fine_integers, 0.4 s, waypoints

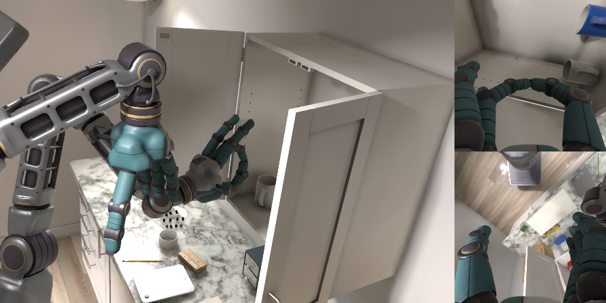R 444 88 715, 0 0 -100, 0 100 0, 202, tips 0 -119 232, 37 116 235, 0 116 235, -37 116 235. L 577 609 648, 54 82 17, 22 6 -97, 0, tips 0 16 208, 37 -132 228, 0 -11 211, -37 -132 229. Camera 822 -702 1311, -21 88 -43, 96 28 10
44394,8829,71549,-15,31405,-23,20170,0,-11904,23207,3685,11636,23472,0,11636,23472,-3685,11636,23472,57669,60903,64848,-13925,3059,-6025,0,0,1586,20815,3685,-13227,22838,0,-1094,21090,-3685,-13184,22927

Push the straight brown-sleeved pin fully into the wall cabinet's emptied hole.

44396,8830,71549,-18,31421,-17,20170,0,-11900,23209,3685,11633,23474,0,11633,23474,-3685,11633,23474,58664,65477,75077,-8907,1215,-6477,59,0,1340,20647,3685,-13287,22834,0,-594,20795,-3685,-13262,22844
